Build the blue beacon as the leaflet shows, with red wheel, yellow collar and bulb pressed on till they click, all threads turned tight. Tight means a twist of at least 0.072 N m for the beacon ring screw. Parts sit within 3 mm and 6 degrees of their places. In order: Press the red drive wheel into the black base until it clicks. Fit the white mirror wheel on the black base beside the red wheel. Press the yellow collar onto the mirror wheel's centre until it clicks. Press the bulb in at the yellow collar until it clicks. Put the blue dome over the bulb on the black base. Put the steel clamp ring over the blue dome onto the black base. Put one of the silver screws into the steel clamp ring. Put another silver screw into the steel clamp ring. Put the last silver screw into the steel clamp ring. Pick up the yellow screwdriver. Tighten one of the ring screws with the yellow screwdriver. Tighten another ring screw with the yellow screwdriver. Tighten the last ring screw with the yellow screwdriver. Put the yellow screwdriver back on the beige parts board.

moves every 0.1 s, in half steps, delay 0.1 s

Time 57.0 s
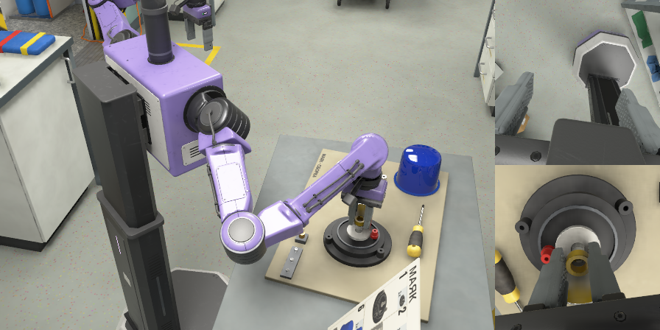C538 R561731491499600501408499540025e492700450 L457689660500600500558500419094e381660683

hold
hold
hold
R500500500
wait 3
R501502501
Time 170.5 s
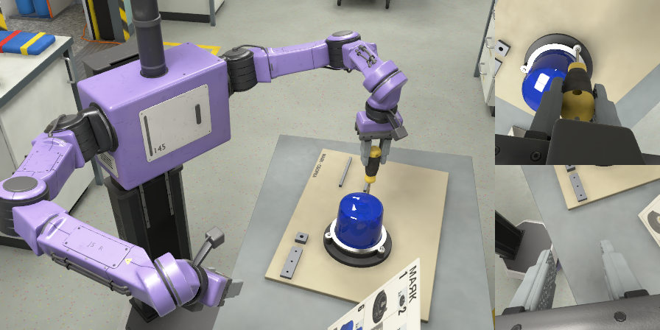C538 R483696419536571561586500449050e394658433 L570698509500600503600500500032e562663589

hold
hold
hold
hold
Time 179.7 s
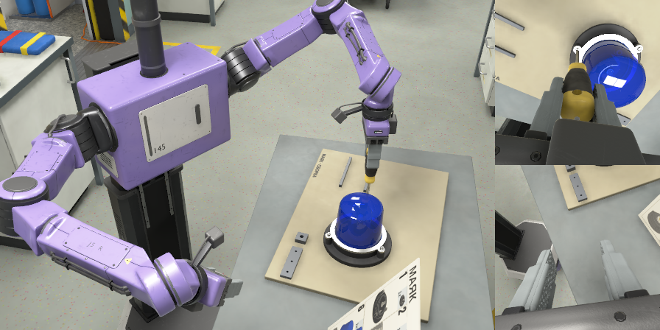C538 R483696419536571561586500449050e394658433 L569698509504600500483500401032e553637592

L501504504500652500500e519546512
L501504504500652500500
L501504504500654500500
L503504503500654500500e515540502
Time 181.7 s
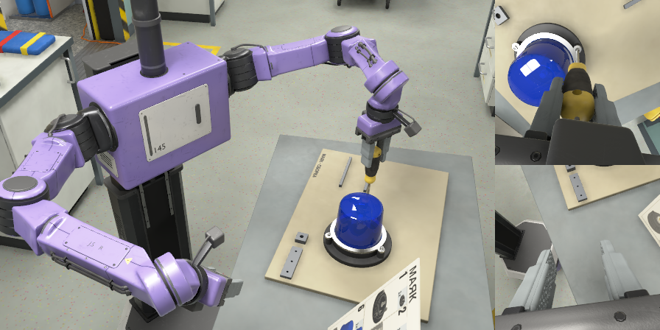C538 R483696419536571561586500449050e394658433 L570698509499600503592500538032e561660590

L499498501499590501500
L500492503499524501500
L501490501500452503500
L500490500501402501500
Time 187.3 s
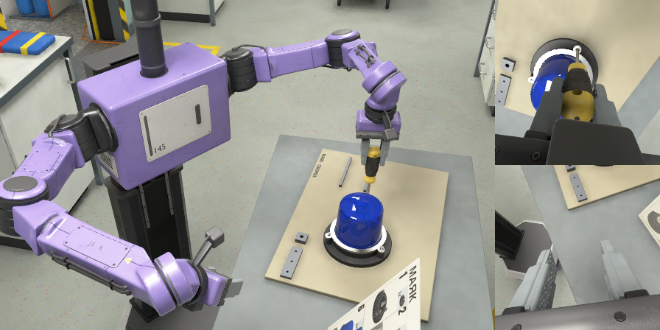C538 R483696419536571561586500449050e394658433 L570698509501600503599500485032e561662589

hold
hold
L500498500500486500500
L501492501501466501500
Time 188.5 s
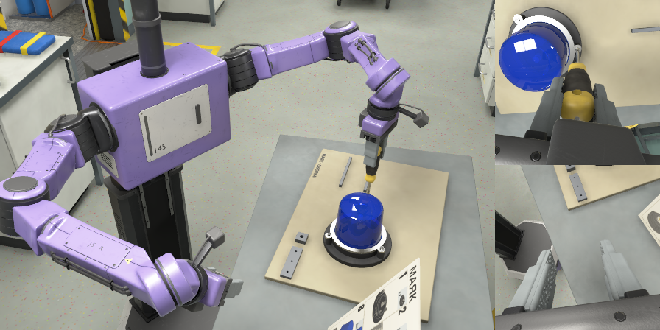C538 R483696419536571561586500449050e394658433 L570697509497600501552500586032e560657591

L500498503500352500500
L499498501500354500500e494482511
L499500501501354501500
L499500501501354501500
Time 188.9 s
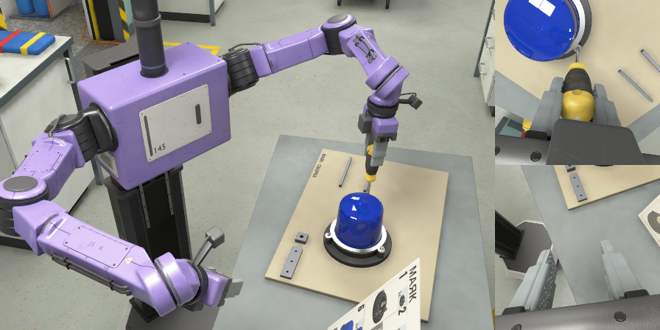C538 R483696419536571561586500449050e394658433 L570697510498600499473501596032e559653593

L499500501501354501500e492480509
L499498501500354500500
L497498503500352500500
L497498500500352500500e490474504
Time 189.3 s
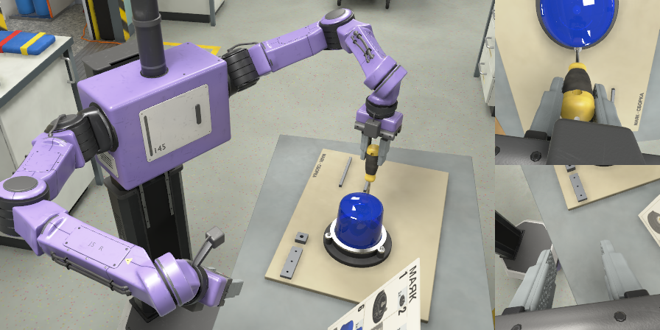C538 R483696419536571561586500449050e394658433 L570697510499600497408500539032e558649594

L497500500500352500500
L497500500501354501500
L497500500501354501500e488468495
L497498500500354500500
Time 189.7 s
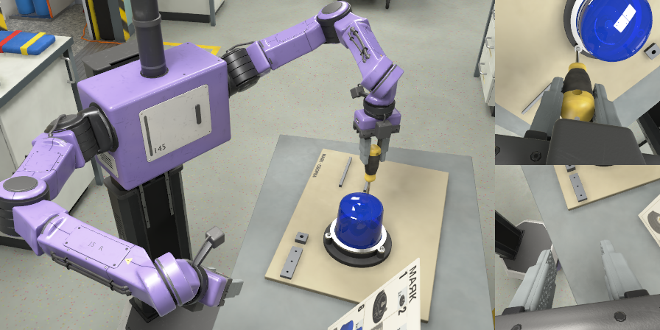C538 R483696419536571561586500449050e394658433 L570697510501600498405500469032e556645594

L499498499500352500500
L499498499500352500500e482460489
L500498497500352500500
L500500497500360500500e481460485
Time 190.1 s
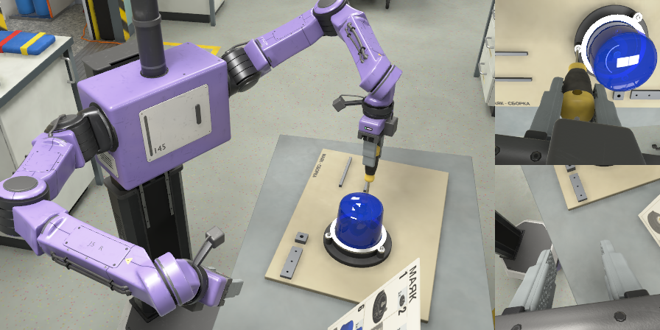C538 R483696419536571561586500449050e394658433 L569697510503600499457500410032e554639593

L499506499500398500500
L500510500500450500500
L499510501500522500500
L500506503500584500500e515530511
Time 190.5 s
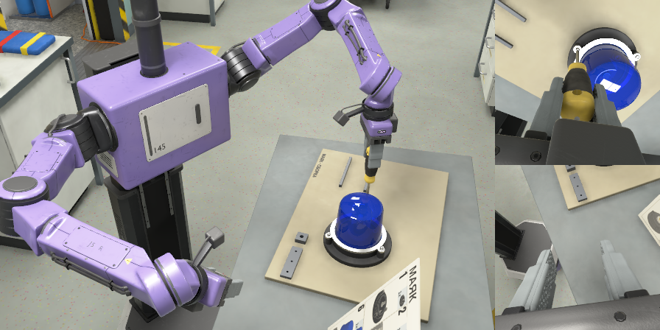C538 R483696419536571561586500449050e394658433 L569698509503600500506500400032e551634591

L500506503500624500500
L501504504501642501500e523550514
L501504504501650501500
L501504504501652501500
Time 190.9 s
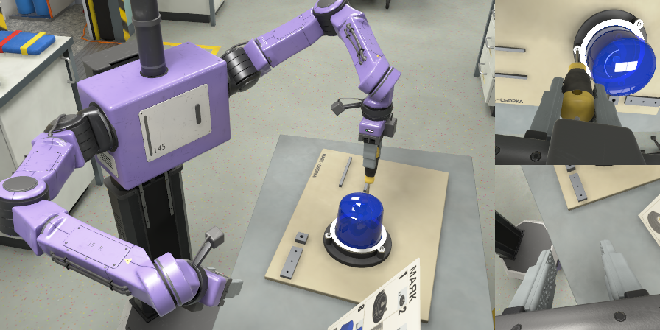C538 R483696419536571561586500449050e394658433 L569698510503600499446501416032e554639593

L501504504500654500500e516542509
L503504503500654500500
L503504503500654500500
L504504502501652501500e513534499
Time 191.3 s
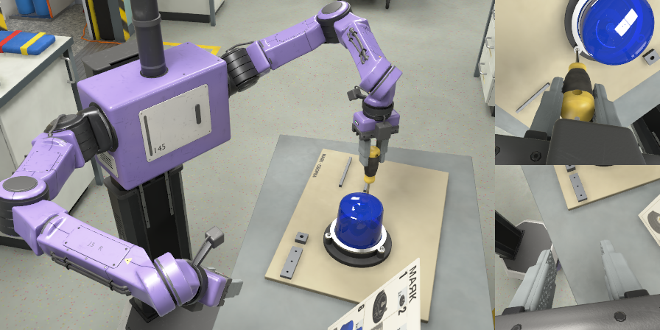C538 R483696419536571561586500449050e394658433 L569698510501600497400501493032e557647595

L503504500501652499500
L503504500501652499500
L503504500500654500500e510528493
L503504500500654500500
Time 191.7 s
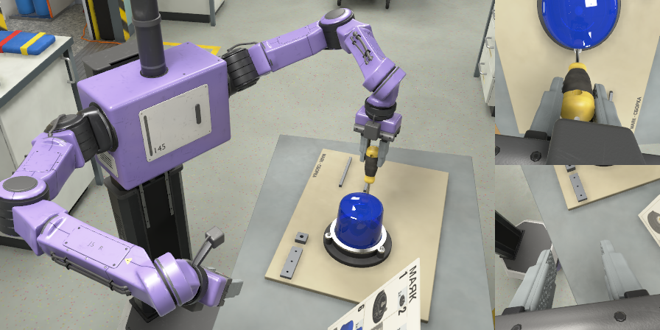C538 R483696419536571561586500449050e394658433 L570698510499600497421501561032e558650594

L503504500500654500500
L503504500500654500500e508524491
L501504499500654500500
L501504499500652500500
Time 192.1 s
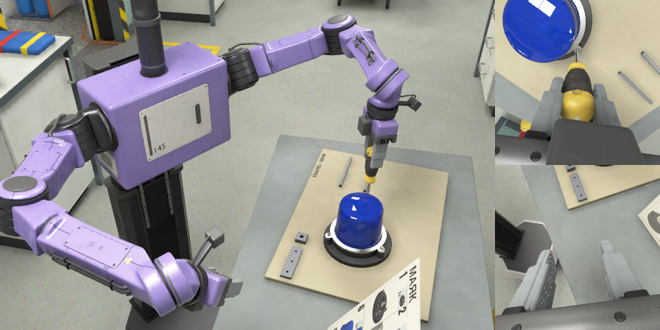C538 R483696419536571561586500449050e394658433 L570698510497600499492500600032e559653593

L500504500500652500500e508528488
L500504500500652500500
L500502500500654500500
L500502500500654500500
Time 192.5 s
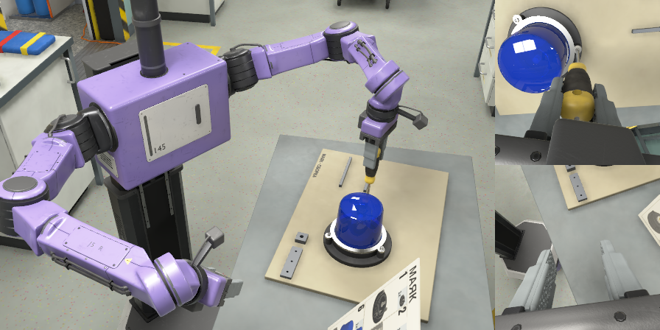C538 R483696419536571561586500449050e394658433 L570698509498600502568500573032e560657591

L500502500500654500500e506528492
L499502501500644500500
L500498500500592500500
L501492501499526501500
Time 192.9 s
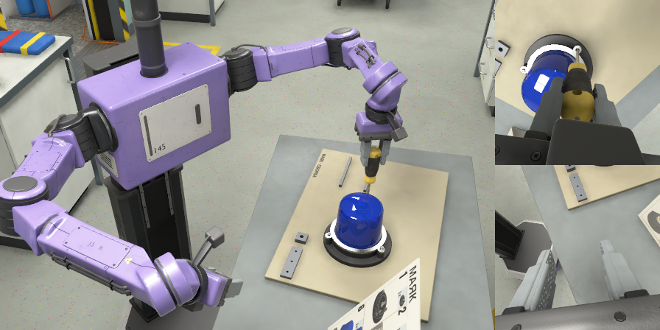C538 R483696419536571561586500449050e394658433 L570698509500600503600500501032e561661589

L501490501499454501500
L501492501500402500500
L501496501501372501500e496478504
L501498501501358501500
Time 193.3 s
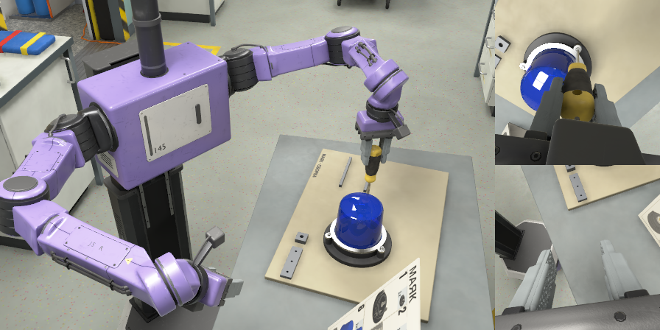C538 R483696419536571561586500449050e394658433 L570697509499600502597500523032e561660590

L501498501500354500500
L500498503500354500500
L500498503500354500500e495484510
L500498503500354500500
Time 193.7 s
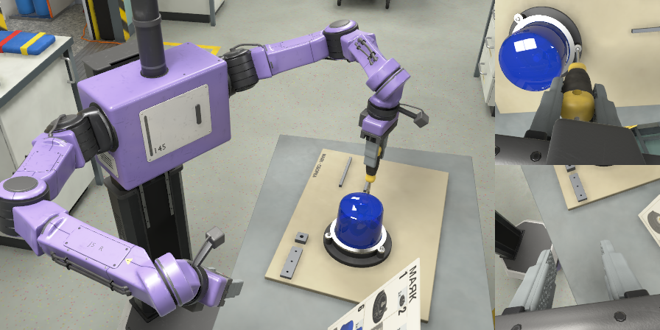C538 R483696419536571561586500449050e394658433 L570697510498600501551501586032e560656591

L499500501501354501500
L499500501501354501500
L499500501501354501500
L499498501500352500500e492480509
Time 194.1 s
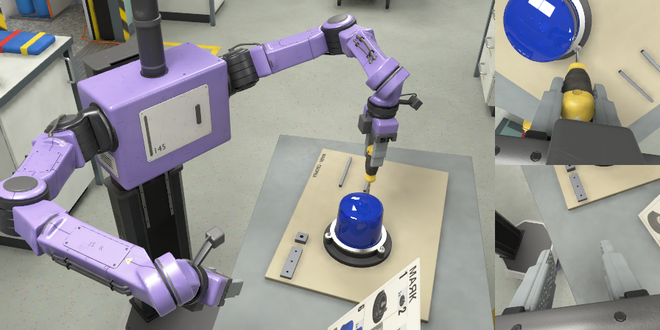C538 R483696419536571561586500449050e394658433 L570697510497600499464500593032e559652593

L499498501500352500500
L497498503500352500500
L499498501501354501500
L497500500501354501500e491474502
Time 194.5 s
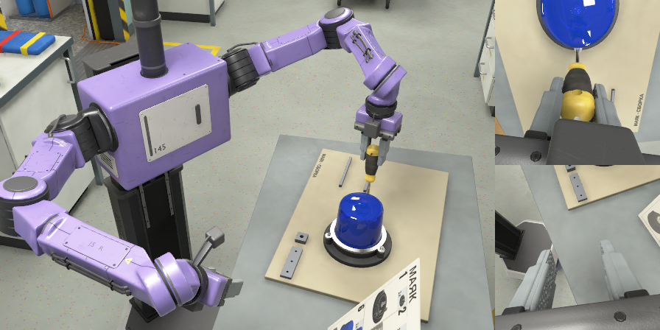C538 R483696419536571561586500449050e394658433 L570697510499600497412501547032e558650594

L497500500501354501500
L497500500500352500500
L497498500500352500500e486466496
L497498500500352500500
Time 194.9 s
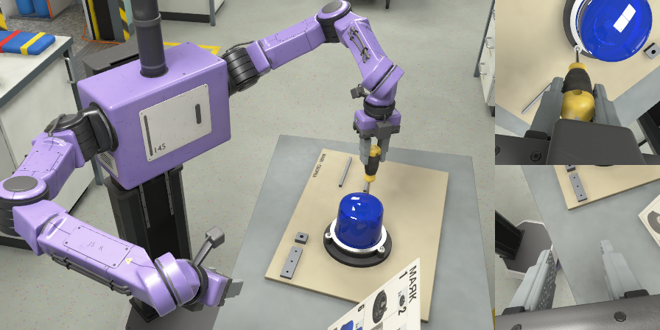C538 R483696419536571561586500449050e394658433 L570697510502600498409500460032e556643594

L499498499500354500500e484462491
L499498499500354500500
L500498497500354500500e478458485
L499500499500360500500
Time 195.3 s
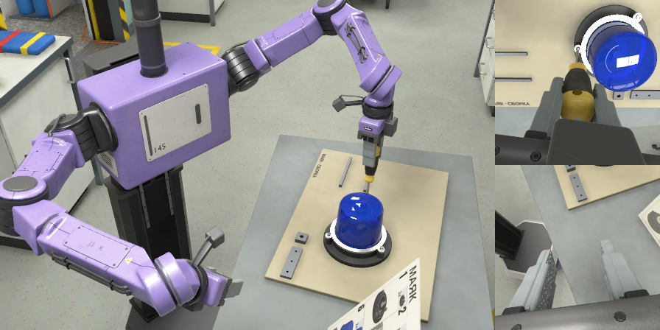C538 R483696419536571561586500449050e394658433 L569697510503600499456501410032e553639593

L500506500500398500500
L500510500500440500500
hold
hold
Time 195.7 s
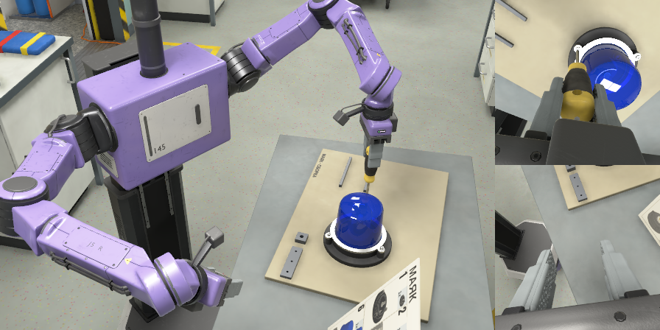C538 R483696419536571561586500449050e394658433 L569697509503600501509500400032e550633591

hold
hold
hold
hold
L501510501500544500500e514522506
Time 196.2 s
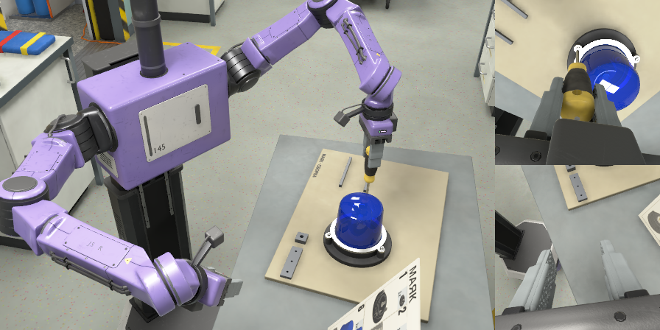C538 R483696419536571561586500449050e394658433 L569697509503600501511500401032e550632591

L501510501500588500500e520536514
L503510503500624500500e526548517
L503510503500636500500e526550517
L503510503499640501500e523548517
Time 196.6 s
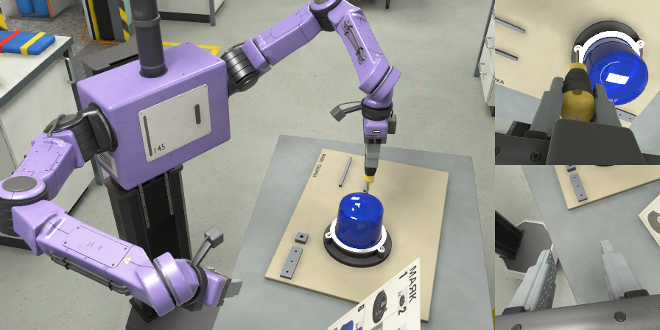C538 R483696419536571561586500449050e394658433 L569697510503600500477501403032e552636592

L503510503500642500500e520546514
L504510502500644500500e518544511
L504510502500644500500e517542507
L504510502499644501500e515540505
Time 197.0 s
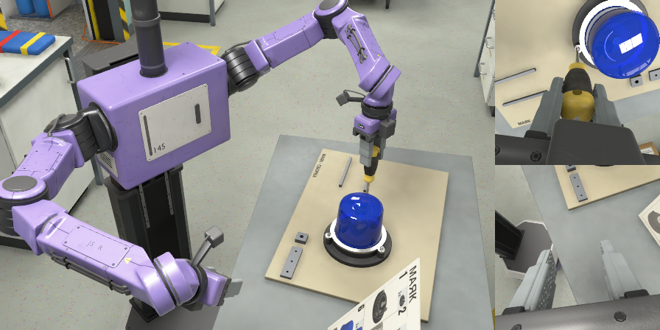C538 R483696419536571561586500449050e394658433 L569698510503600498416501445032e555642594

L504510502499644501500e514536504
L504510502499642501500e513534502
L504510499499642501500e511532498
L504510499500642500500e510530496
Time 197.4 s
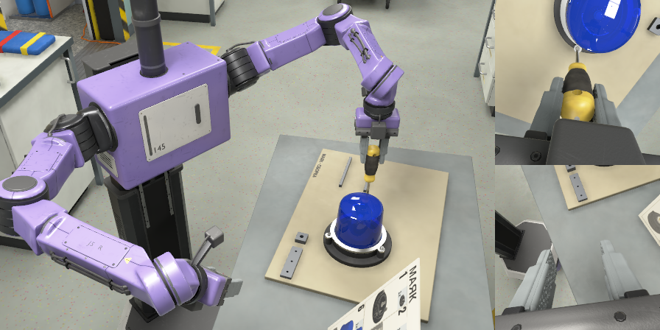C538 R483696419536571561586500449050e394658433 L569698510500600497402501519032e557647594

L504508499500644500500e509526495
L503506500500644500500e509524492
L503506500500644500500
L503506500500642500500
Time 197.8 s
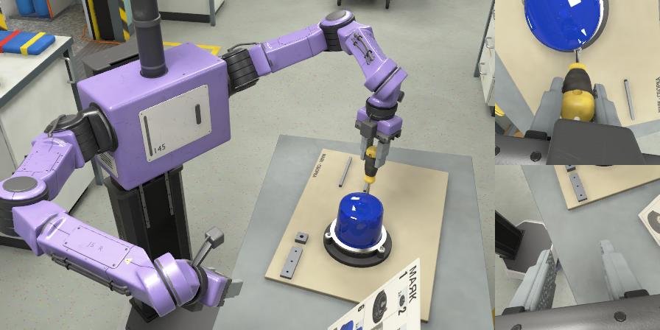C538 R483696419536571561586500449050e394658433 L570698510498600498443500582032e559651593

L503506500500642500500
L501506499500642500500e508526491
L501504499499636499500
L500504500499600499500
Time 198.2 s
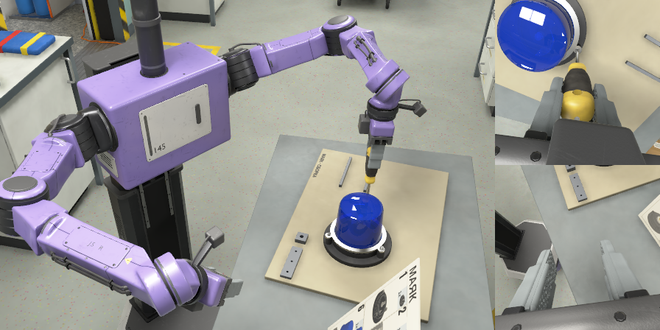C538 R483696419536571561586500449050e394658433 L570698509497600500516500599032e560654592

L501504501499560501500
L501504501499526501500
hold
hold
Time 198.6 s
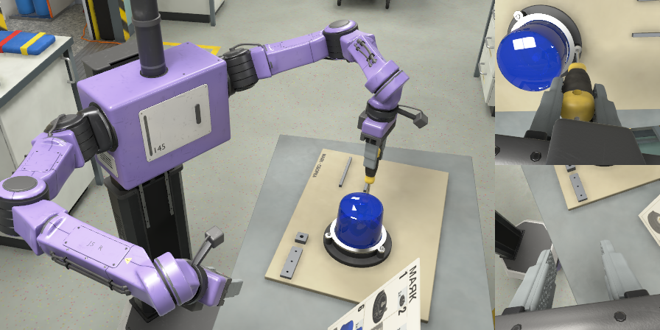C538 R483696419536571561586500449050e394658433 L570698509498600501556500583032e560656591

hold
L501498501500486500500
L501492501500466500500
L501492501500428500500
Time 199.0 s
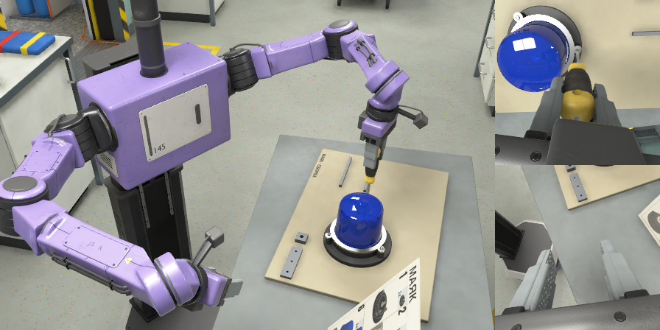C538 R483696419536571561586500449050e394658433 L570698509498600501554500584032e560656591

L501492501500392500500e495484507
L500494503500368500500e495486510
L500496503500356500500
L500498503500352500500
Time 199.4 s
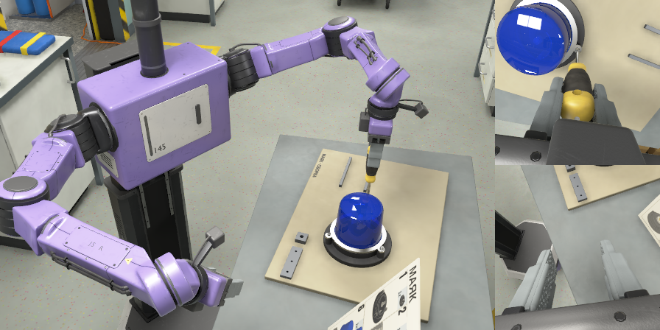C538 R483696419536571561586500449050e394658433 L570697510497600500510500599032e560654592

L499500501501352501500
L497500500501352501500
L496498501501352501500e491478508
L496498501500350500500
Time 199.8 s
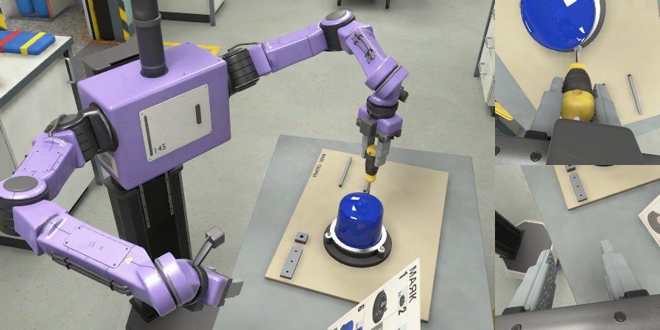C538 R483696419536571561586500449050e394658433 L570697510498600498435500576032e558650594

L499500501500350500500
L499500501500350500500
L497500500500352500500e489470499
L496498498500352500500
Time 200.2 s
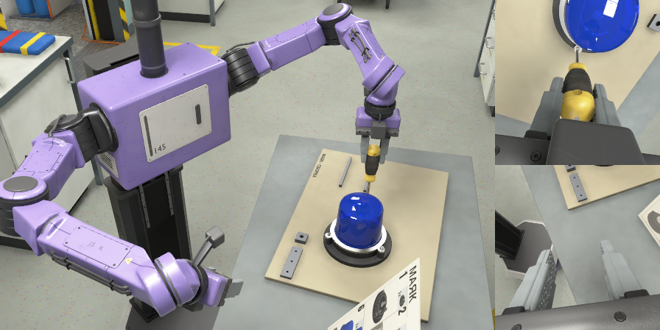C538 R483696419536571561586500449050e394658433 L570697510500600497400500504032e556646595

L499498499500352500500
L499498499500350500500e482460492
L499500499500358500500
L499506499500396500500
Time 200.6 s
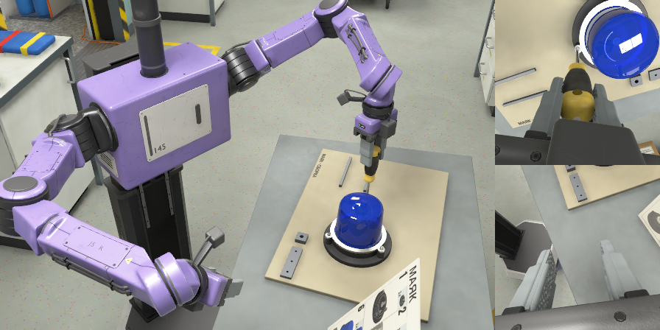C538 R483696419536571561586500449050e394658433 L569697510502600498429501430032e554640594

L500510500500448500500
L500510500499516501500
L501510501499572501500e515532511
L501510501499610501500e519542512
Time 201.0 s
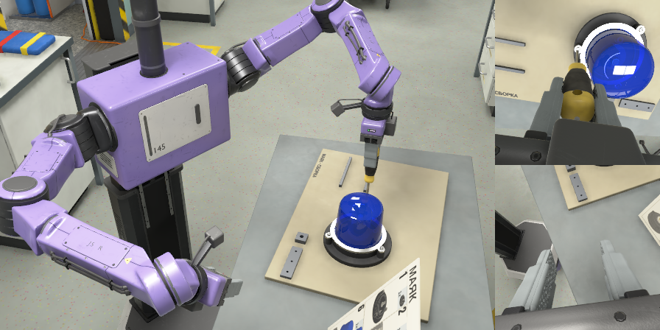C538 R483696419536571561586500449050e394658433 L569698510503600500462501408032e552637592

L503510503499628501500e520546514
L504510502500636500500e518542511
L504510502500638500500e517540507
L504510502500638500500e515538505
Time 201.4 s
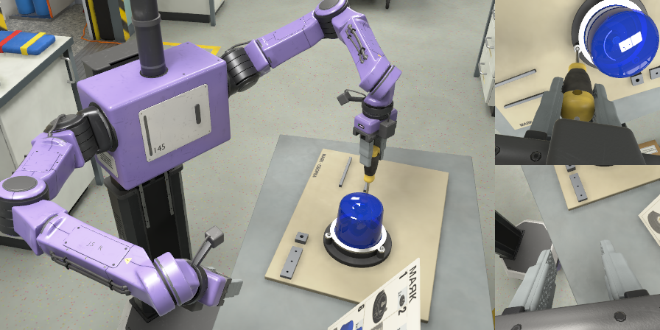C538 R483696419536571561586500449050e394658433 L569698510502600498415501447032e555642594

L503506503501636501500e514536501
L503506503500636500500
L503506503500630500500
L501506501500596500500
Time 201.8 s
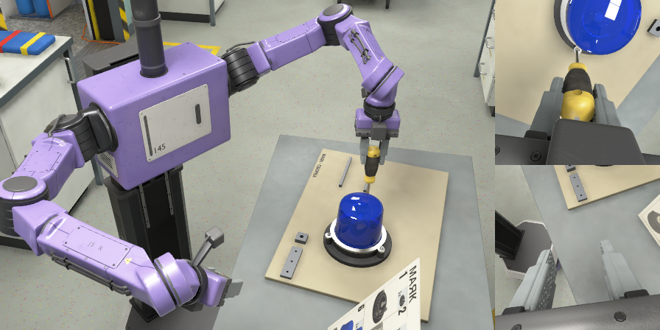C538 R483696419536571561586500449050e394658433 L570698510500600497402501518032e557648595

L501506501500556500500
hold
L501504501
hold
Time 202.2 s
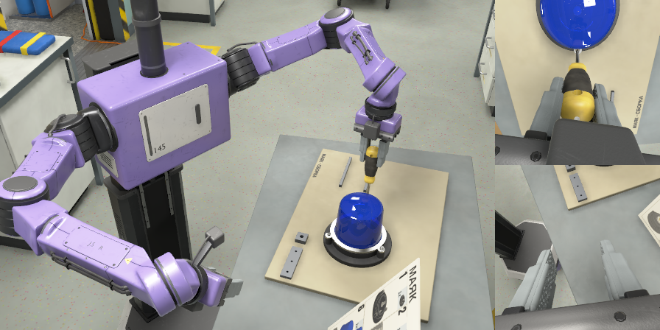C538 R483696419536571561586500449050e394658433 L570698510499600497417501556032e558650595

hold
hold
L503504500501546499500
L503502500501590499500
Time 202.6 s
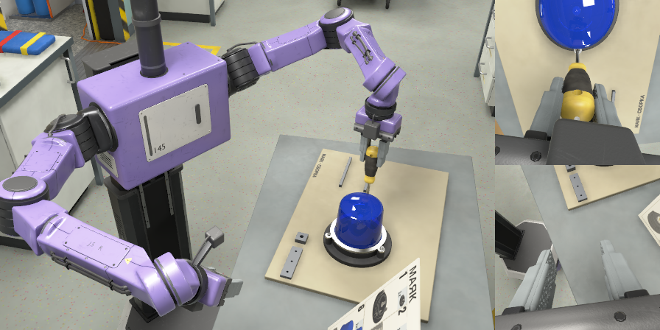C538 R483696419536571561586500449050e394658433 L570698510499600497418501557032e558650595

L503502500501626499500e508520491
L503502500500640500500
L501502499500644500500
L501502499499646499500e509526489
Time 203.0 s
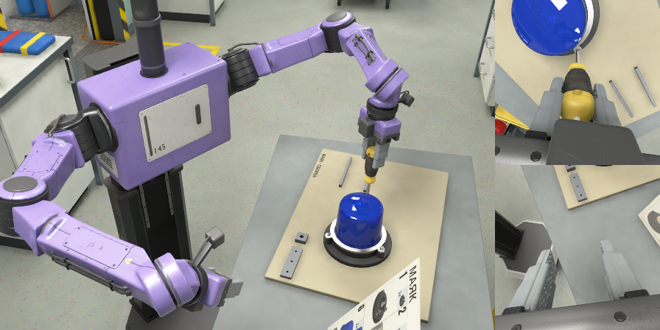C538 R483696419536571561586500449050e394658433 L570698510497600499476500597032e559653593

L500502500499648499500
L500502500500640500500
L500502500500604500500
L500502500500562500500
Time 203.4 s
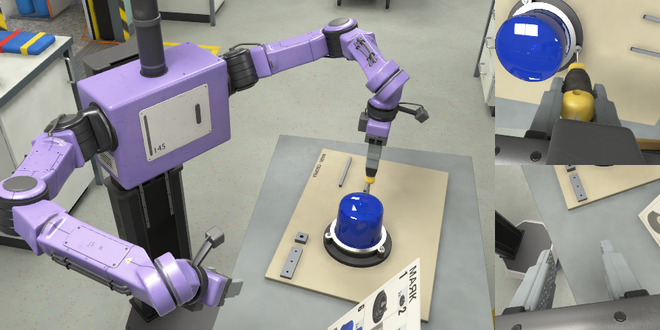C538 R483696419536571561586500449050e394658433 L570698509497600501541500591032e560655592

hold
hold
hold
hold
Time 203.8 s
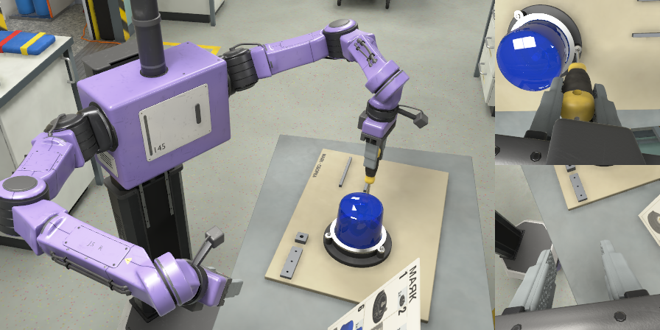C538 R483696419536571561586500449050e394658433 L570698509498600501555500583032e560656591

L501502501500494500500
L501500501500484500500
L501500501500484500500
hold
L500500500500494500500
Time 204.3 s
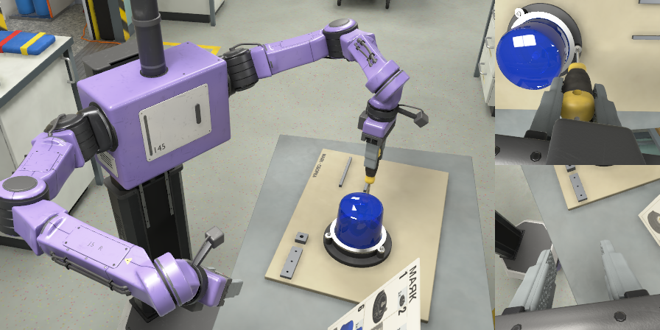C538 R483696419536571561586500449050e394658433 L570698510497600501550500587032e560656591

hold
hold
hold
L500480500
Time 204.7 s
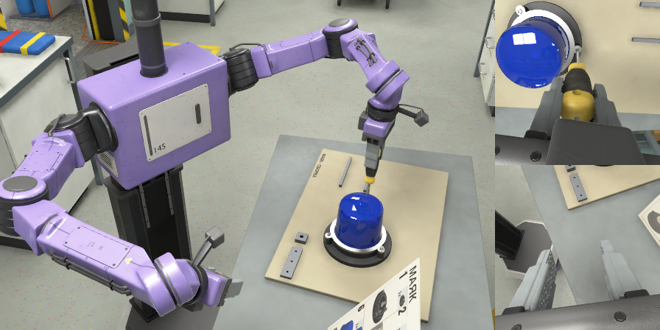C538 R483696419536571561586500449050e394658433 L570698510497600501548500587032e560655591

L500456500
L500418500e494472487
L497392500500498500500
L496376498500488500500
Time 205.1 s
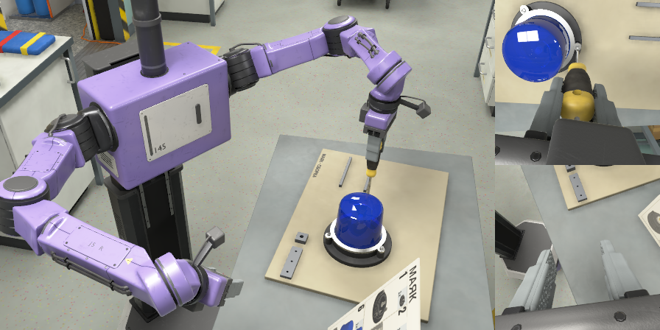C538 R483696419536571561586500449050e394658433 L570689510497600501548501588032e559652590

L493380495500478500500
L489408494500466500500
L486444491500456500500
L484474488500444500500
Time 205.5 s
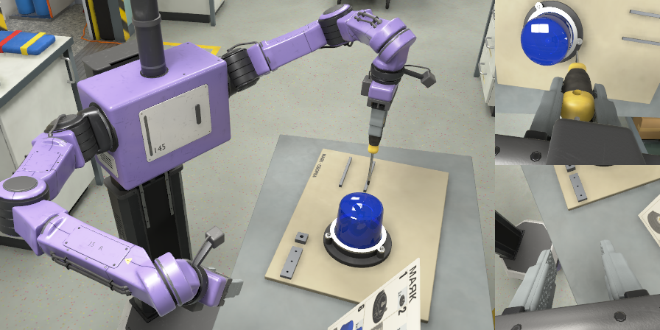C538 R483696419536571561586500449050e394658433 L569673509497600500537501593032e557644588

L482490486500434500500
L478496485500424500500e490478495
L474498483500414500500e489478494
L471500480500408500500
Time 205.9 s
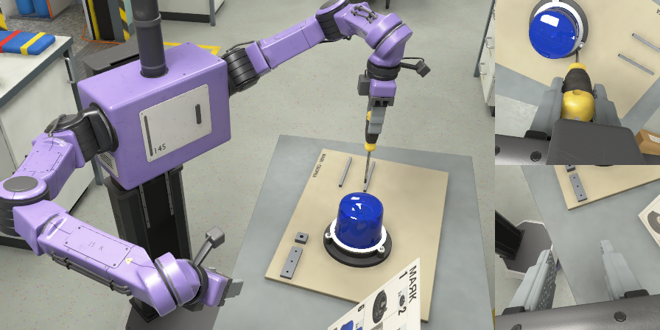C538 R483696419536571561586500449050e394658433 L566671507497600499501501600032e555640587

L471500480500402500500
L471500480501400501500
L471498480501400501500
L471498480500400500500e479466492
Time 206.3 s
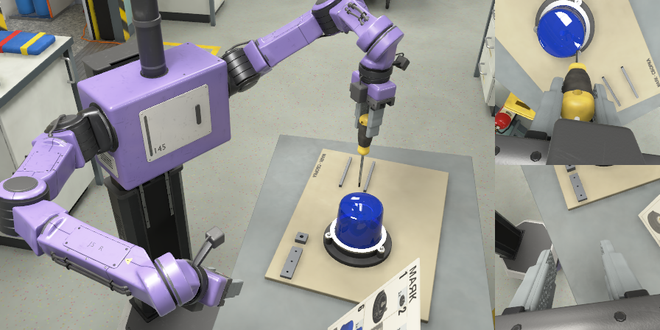C538 R483696419536571561586500449050e394658433 L562672503498600498450500587032e552635586

L471498480500400500500e478466490
L471500480500400500500e477466489
L473500479500400500500e472462487
L473500479500400500500e470460487
